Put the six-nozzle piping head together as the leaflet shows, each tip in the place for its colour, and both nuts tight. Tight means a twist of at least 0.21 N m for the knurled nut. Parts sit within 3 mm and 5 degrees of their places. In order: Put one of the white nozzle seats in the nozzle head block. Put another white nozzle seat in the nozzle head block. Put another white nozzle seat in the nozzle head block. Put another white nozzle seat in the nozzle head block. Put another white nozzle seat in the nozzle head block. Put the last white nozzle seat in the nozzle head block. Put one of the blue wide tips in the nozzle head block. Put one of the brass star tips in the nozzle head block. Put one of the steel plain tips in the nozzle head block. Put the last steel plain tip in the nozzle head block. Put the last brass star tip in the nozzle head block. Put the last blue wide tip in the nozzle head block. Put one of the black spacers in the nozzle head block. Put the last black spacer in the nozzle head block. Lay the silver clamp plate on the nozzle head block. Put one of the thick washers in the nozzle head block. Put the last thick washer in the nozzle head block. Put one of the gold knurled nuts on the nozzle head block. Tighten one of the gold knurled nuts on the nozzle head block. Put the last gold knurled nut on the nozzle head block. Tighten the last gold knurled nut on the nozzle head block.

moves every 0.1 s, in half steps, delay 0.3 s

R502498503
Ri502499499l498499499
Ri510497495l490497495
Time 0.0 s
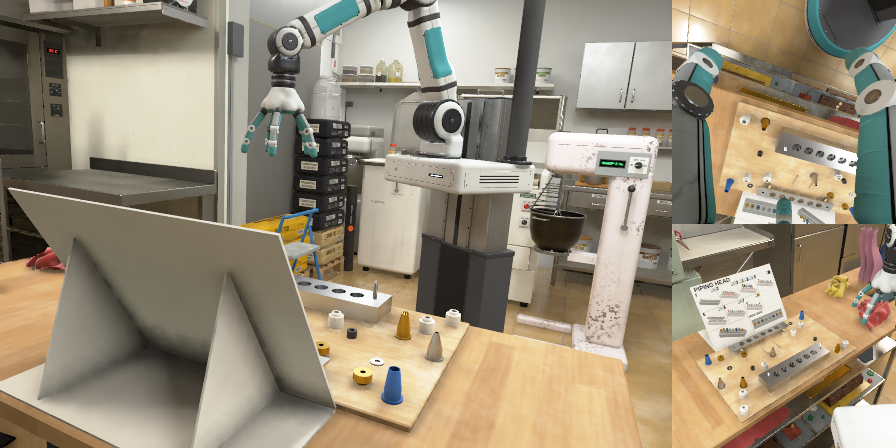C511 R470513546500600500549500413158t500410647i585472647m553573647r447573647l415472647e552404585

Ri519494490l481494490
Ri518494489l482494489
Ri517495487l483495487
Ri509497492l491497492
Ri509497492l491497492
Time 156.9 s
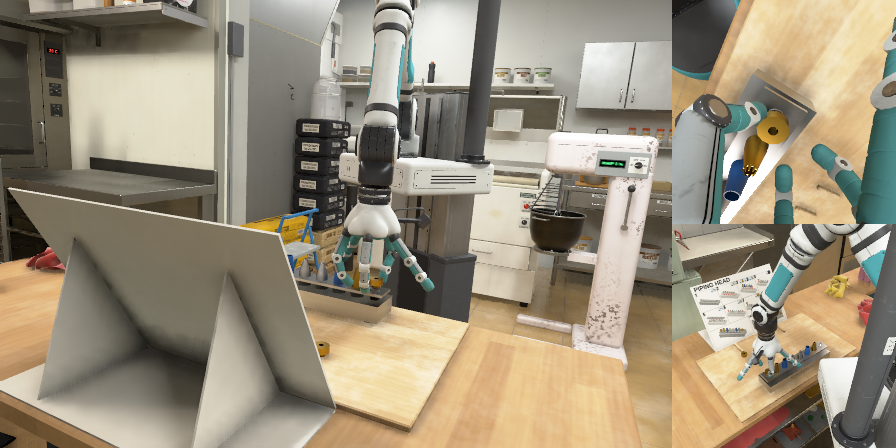C511 R523569463500600501425500434057t500461648i613463629m521529647r479529646l389464631e533422519

R490496483t500509498
R507498490t500510497
R528498514t500504499
R538498534t500498500
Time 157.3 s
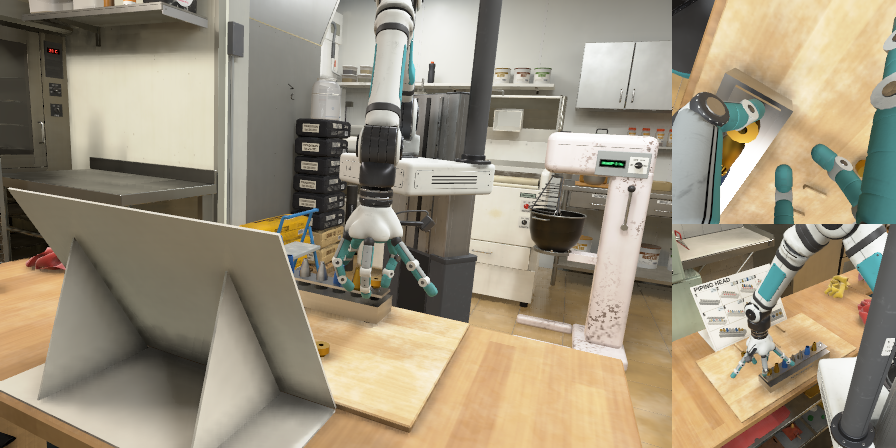C511 R522568456500600500425500434059t500459648i613463629m521529647r479529646l389464631e532424517

R527498530t500496501
R510498513t500497501
hold
hold
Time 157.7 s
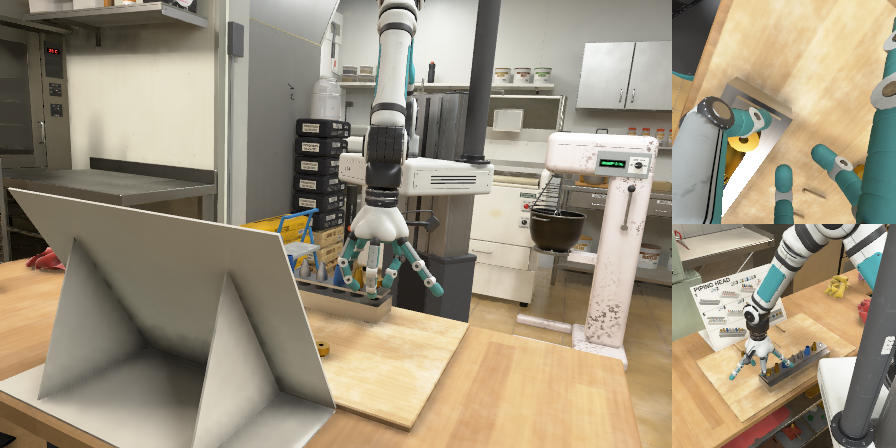C511 R527568458500600500425500434053t500468645i613463629m521529647r479529646l389464631e534423517

hold
R488498531
R472498553
R455498541
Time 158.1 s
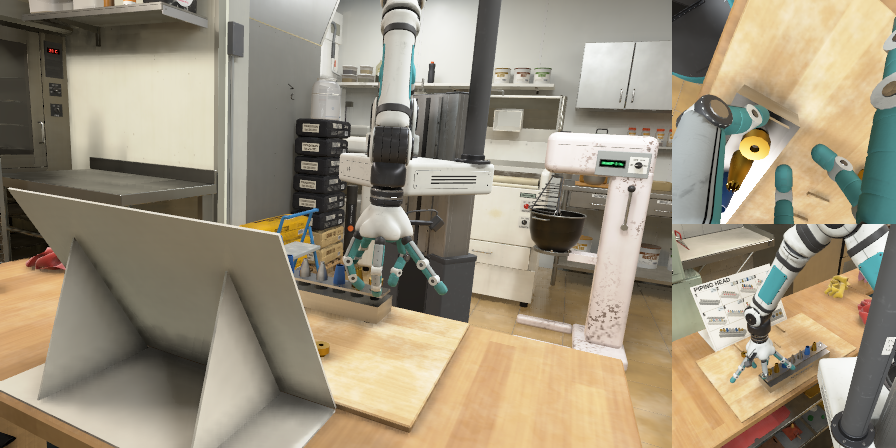C511 R528569459500600500425500434055t500465646i613463629m521529647r479529646l389464631e535422518

R448498511
R466500491
R492500483
R514498489
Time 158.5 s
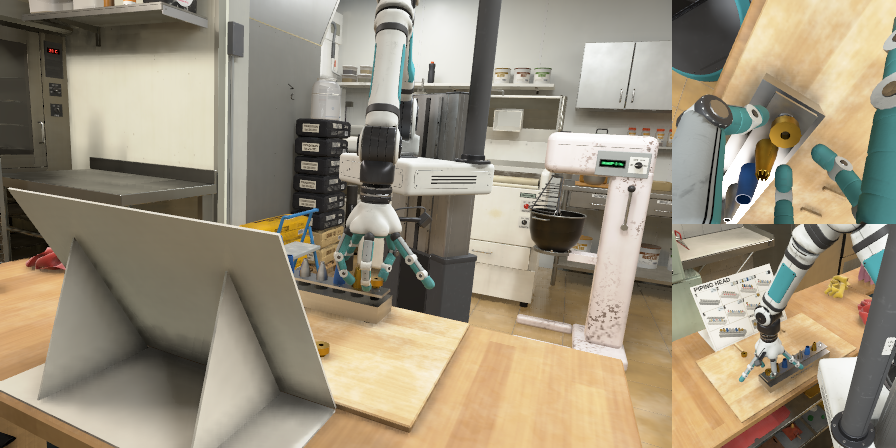C511 R522568466500600500425500434055t500465646i613463629m521529647r479529646l389464631e532420521

R529496498
R533496490
R527498480
R514498472
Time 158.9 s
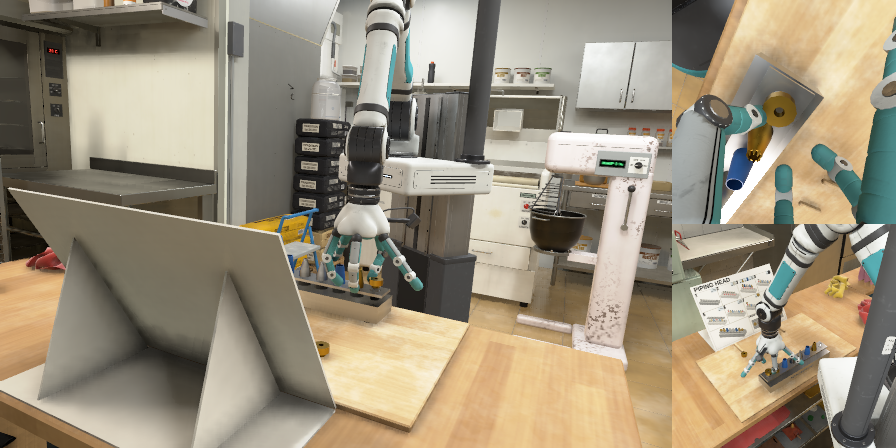C511 R519569464500600501425500434055t500464646i613463629m521529647r479529646l389464631e530421520

R499498468t500504499
R485498474t500506499
R477496480
R488498484t500509498
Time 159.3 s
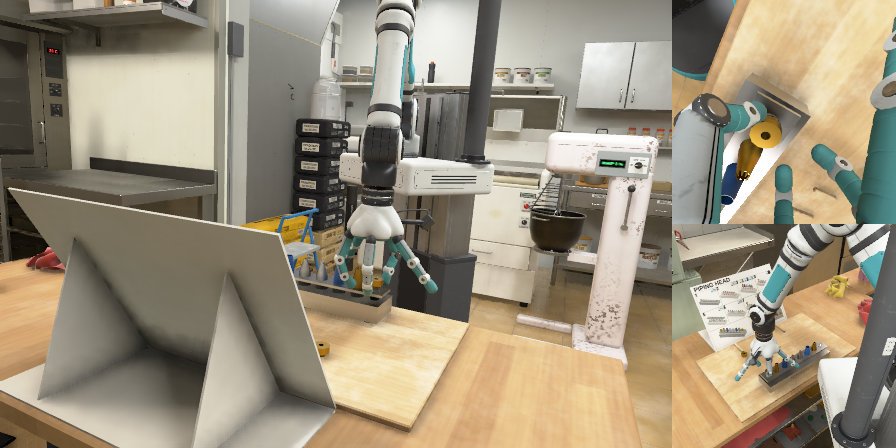C511 R524569461499600501425500434058t500461647i613463629m521529647r479529646l389464631e533422518

R506498491t500510497
R530498513
R539498539t500499500
R516498558t500496501
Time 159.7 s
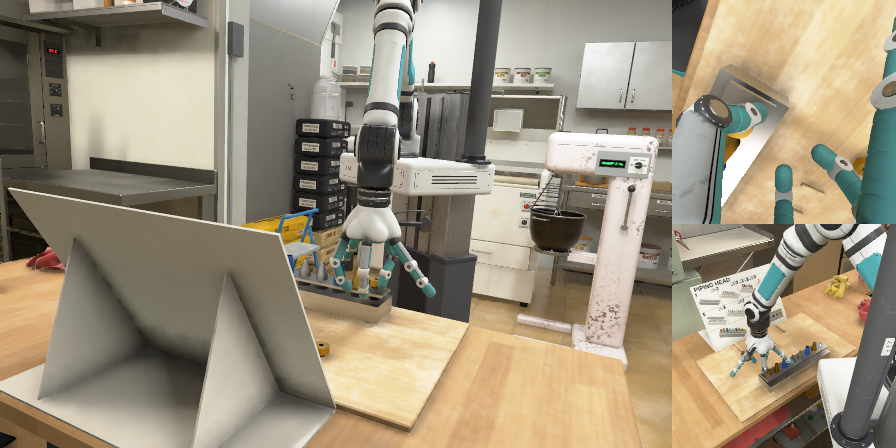C511 R522569455500600500425500434055t500464647i613463629m521529647r479529646l389464631e532424516

R483498560
R456498538
R446498511
R466500491
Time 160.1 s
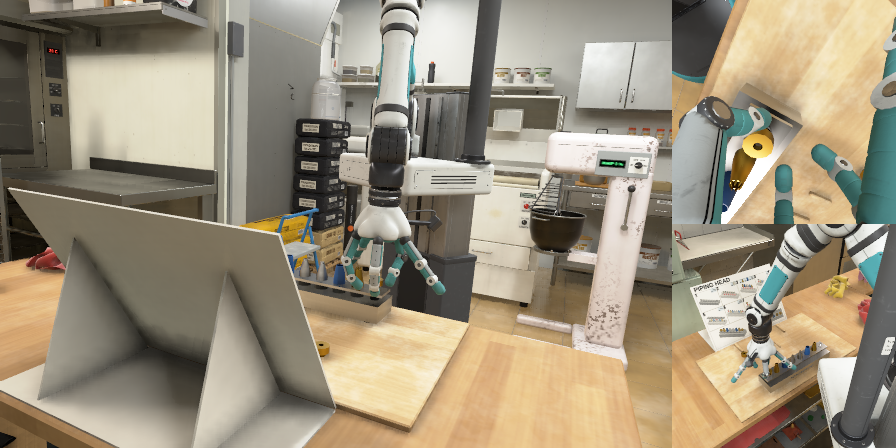C511 R527569462499600500425500434054t500467646i613463629m521529647r479529646l389464631e534421519

R492500483
R514498489
R529498498
R533496490
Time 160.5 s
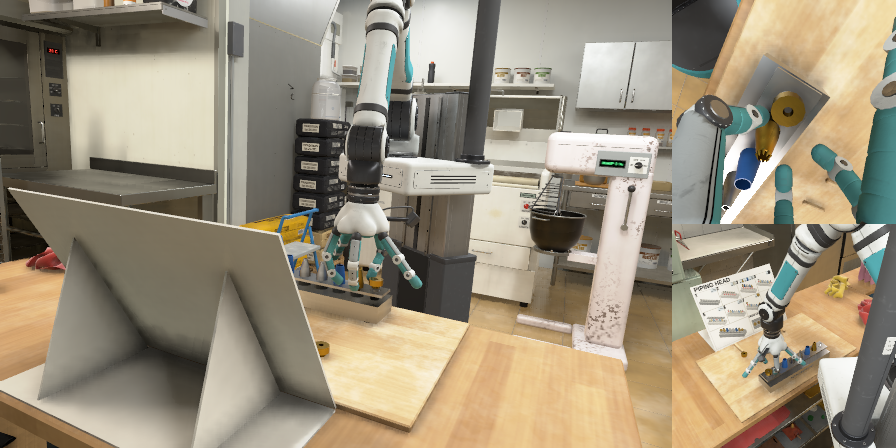C511 R518569465500600500425500434055t500465646i613463629m521529647r479529646l389464631e530421521

R527496480t500501500
R514498472
R499498468t500504499
R485498474t500505499
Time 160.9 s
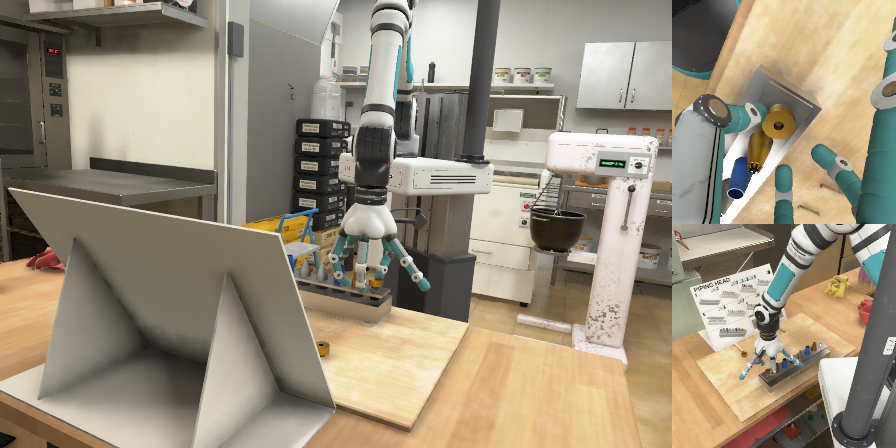C511 R522569464500600501425500433057t500462647i613463629m521529647r479529646l389464631e532421519

R477498480t500507498
R490498483t500509498
R507498490t500510497
R528498514t500505499
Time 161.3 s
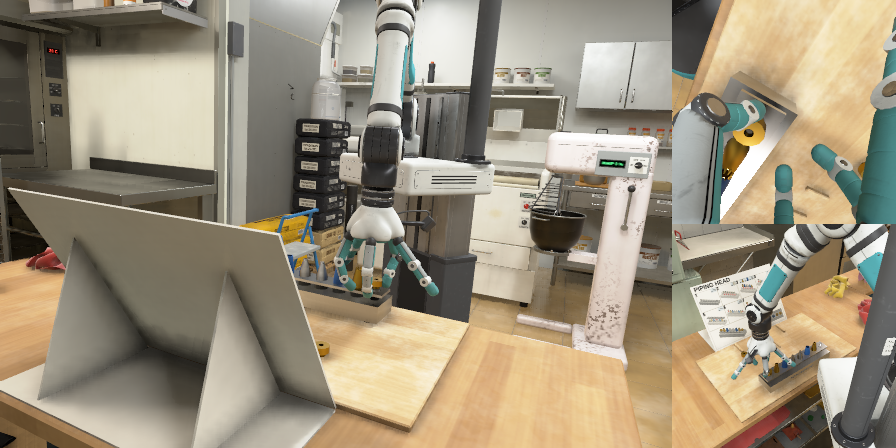C511 R523569457500600500425500434059t500459648i613463629m521529647r479529646l389464631e533424517

R537498540t500499500
R515496556t500496501
R488498561
R484498539
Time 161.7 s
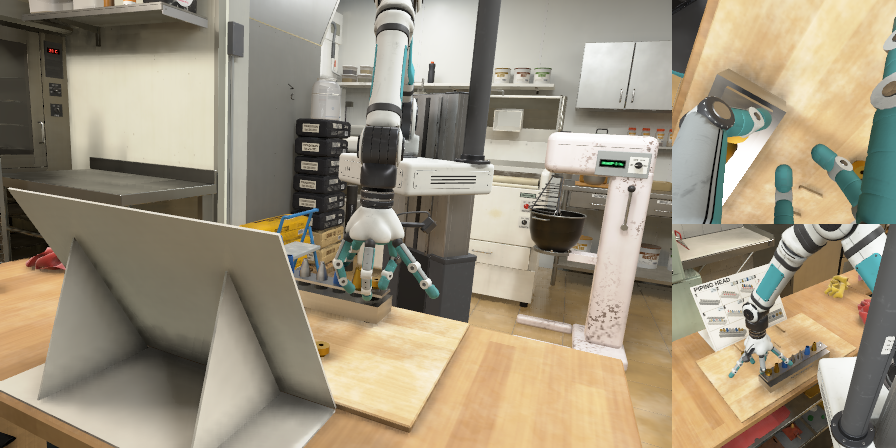C511 R524569456500600500425500434053t500469645i613463629m521529647r479529646l389464631e533424516

R492498513
hold
hold
R474500502
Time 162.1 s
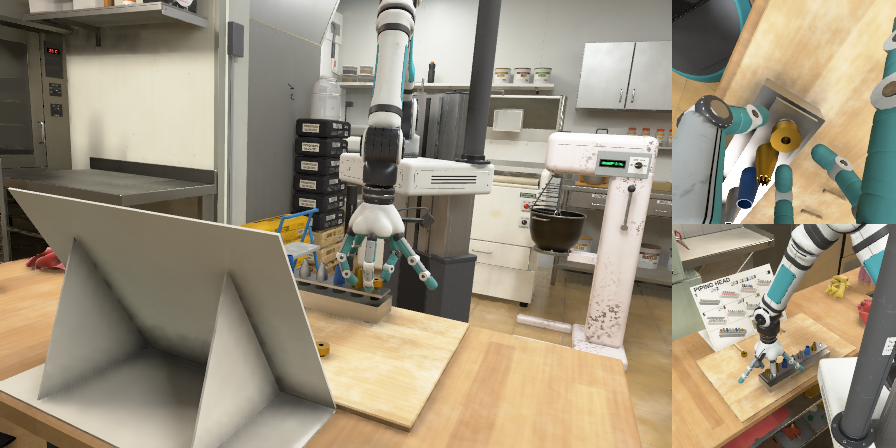C511 R525569467500600500425500434055t500465646i613463629m521529647r479529646l389464631e533420521

R450500500
R463498490
R492498483
R517498490
